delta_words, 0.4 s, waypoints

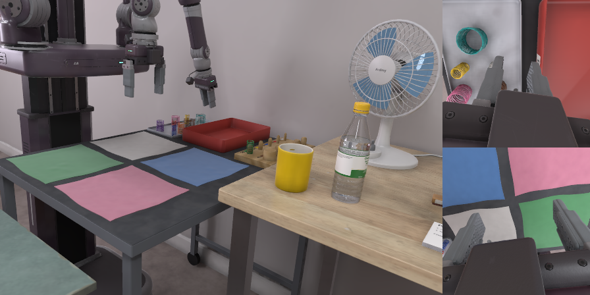R -200 176 1043, 0 100 0, -62 0 -78, 94. L -31 307 1603, 21 96 17, 64 -1 -77, 34. Base. Camera 421, 2 30 95, 100 -7 0

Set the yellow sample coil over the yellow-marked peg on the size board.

R right 0 tipaway 0 L left 90 down 8 away 46 ccw 17 tipleft 1 B500500500
